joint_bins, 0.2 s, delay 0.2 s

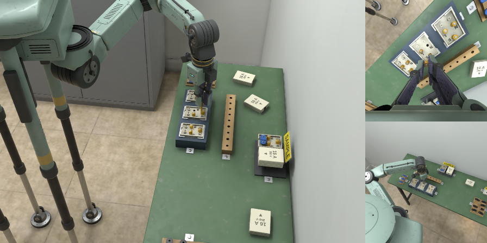R joints -60 103 76 124 -109 -94 -16, 608 -30 111, 1 -1 -100, 77 64 0, 10. Torso joints 611. Base. Camera 502 -1036 993, 3 72 -70, 100 -4 1

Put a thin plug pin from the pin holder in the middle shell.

125 127 127 130 128 128 129 16 128 128 128 128
